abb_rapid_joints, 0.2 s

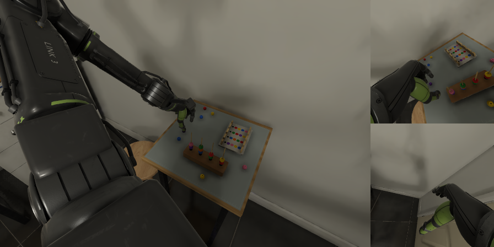R joints 92 60 -58 114 -105 97 -132, 465 -266 395, 0 0 -100, 100 0 0, 96, tips 15 -12 123, 21 106 124, 4 106 125, -13 107 122, -28 104 102. L joints -7 117 -33 125 28 -23 107, 374 428 151, 5 -15 -99, -94 -34 0, 25, tips 15 -19 124, 15 -75 125, 6 -43 74, -10 -40 65, -21 -39 60. Torso joints 446. Base. Head 51 46. Camera 72 64 636, 43 55 -72, 78 -62 0
T_ROB_R: MoveAbsJ [91.9,60.2,-58.1,114.3,-105.0,97.2,-131.6], vmax, fine, tool0;
T_ROB_R: g_MoveTo 96.0;
T_ROB_R: Set_thumb [14.9,-12.0,123.1];
T_ROB_R: Set_index [21.1,105.6,124.2];
T_ROB_R: Set_middle [3.9,106.3,125.3];
T_ROB_R: Set_ring [-12.5,106.7,121.6];
T_ROB_R: Set_little [-28.1,104.4,102.2];
T_ROB_L: MoveAbsJ [-7.1,117.5,-32.9,124.8,28.2,-22.6,107.3], vmax, fine, tool0;
T_ROB_L: g_MoveTo 25.2;
T_ROB_L: Set_thumb [15.0,-18.9,124.3];
T_ROB_L: Set_index [15.0,-74.8,125.2];
T_ROB_L: Set_middle [6.5,-43.4,73.9];
T_ROB_L: Set_ring [-10.1,-40.4,65.5];
T_ROB_L: Set_little [-21.3,-38.8,59.8];
Set_torso [445.7];
Set_base [0.0,0.0,0.0];
Set_head [51.4,45.7];

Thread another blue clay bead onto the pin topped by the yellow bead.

T_ROB_R: MoveAbsJ [91.9,60.2,-58.1,114.2,-105.0,97.1,-131.7], vmax, fine, tool0;
T_ROB_L: MoveAbsJ [-7.3,114.2,-32.1,124.6,30.0,-30.4,110.1], vmax, fine, tool0;
T_ROB_L: Set_thumb [15.1,-18.9,124.3];
T_ROB_L: Set_index [14.6,-74.0,125.2];
T_ROB_L: Set_middle [6.5,-43.5,73.7];
T_ROB_L: Set_ring [-10.2,-39.8,66.0];
T_ROB_L: Set_little [-21.6,-38.8,60.1];
Set_base [-0.1,0.0,0.0];
Set_head [51.3,45.7];
